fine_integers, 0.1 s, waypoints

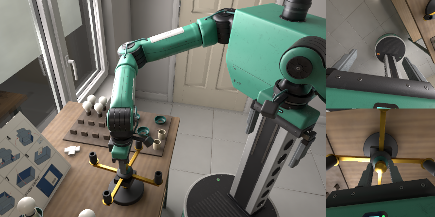R 623 -96 143, 0 1 -100, 62 78 0, 37. L 411 254 443, 0 0 -100, 0 -100 0, 110. Base. Camera 850 454 840, -45 -66 -60, -84 54 4
62280,-9593,14329,-10356,-29619,-93,3658,41101,25368,44283,-31413,-9,31,11000,0,0,0

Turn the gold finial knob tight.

62310,-9587,14341,-3166,-31151,-110,3658,41085,25332,44293,-31407,-9,16,11000,13,-13,-1
